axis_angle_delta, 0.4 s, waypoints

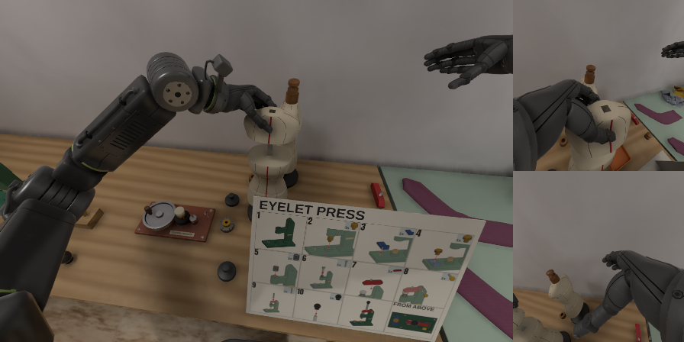R 563 -299 442, 11 80 -59, 99 -14 0, 81, tips 13 -22 96, 18 101 97, 4 102 98, -11 102 95, -24 98 78. L 522 4 354, -13 -76 -63, -99 17 0, 49, tips 12 -4 105, 17 -63 105, 4 -68 105, -10 -70 102, -23 -66 91. Base. Camera 134 5 599, 69 5 -73, 8 -100 0

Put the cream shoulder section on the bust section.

right position: 0.0 0.0 0.0; rotation: 0.17 -0.12 -0.98 0.4; thumb: 0.0 0.0 0.0; index: 0.0 0.1 0.0; middle: 0.0 0.0 0.0; ring: 0.0 0.0 -0.1; little: 0.0 0.1 -0.1
left position: 0.0 0.0 -0.6; rotation: 0.62 -0.37 0.69 0.1; gripper: 3.4; thumb: 0.2 -3.9 -0.9; index: 0.0 1.8 -0.5; middle: 0.0 1.0 -0.2; ring: 0.0 0.5 0.0; little: 0.1 0.4 0.0
base: 0.0 -0.1 0.0
